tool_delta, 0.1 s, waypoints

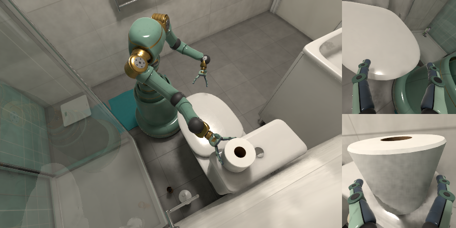R 160 699 189, 76 16 -63, -64 1 -77, 83, tips 0 -60 90, 0 60 91. L 93 992 749, -26 48 -84, -95 -29 12, 83, tips 0 50 96, 0 -49 97. Camera 1544, -10 88 47, 99 11 0

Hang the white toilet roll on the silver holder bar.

R501500509i500499500 L500500500
